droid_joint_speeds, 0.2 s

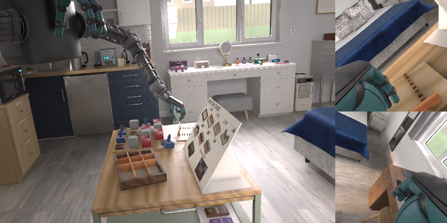R joints 77 67 -49 89 -108 83 -163, 598 -447 606, 0 0 -100, 100 0 0, 96, tips 15 -12 123, 21 106 124, 4 106 125, -13 107 122. L joints 24 77 -77 95 -4 -27 104, 409 489 96, 4 -1 -100, -96 -27 -3, 13, tips 15 -33 124, 24 -61 126, 7 -61 125, -10 -41 66. Torso joints 569. Base. Camera 1032 -936 590, -42 87 -28, 91 41 -7

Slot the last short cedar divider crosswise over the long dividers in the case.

[0.00, 0.00, 0.00, 0.01, 0.00, 0.00, 0.01, 0.00, 0.000, 0.000, 0.000, 0.000, 0.000, 0.000, 0.000, 0.000, 0.000, 0.000, 0.000, 0.000, -0.09, -0.20, 0.04, -0.26, -0.08, -0.05, 0.17, 0.86, 0.000, 0.000, 0.000, 0.000, 0.000, 0.000, 0.000, 0.000, 0.000, 0.000, 0.000, 0.000, 0.001, 0.000, 0.000, 0.00]
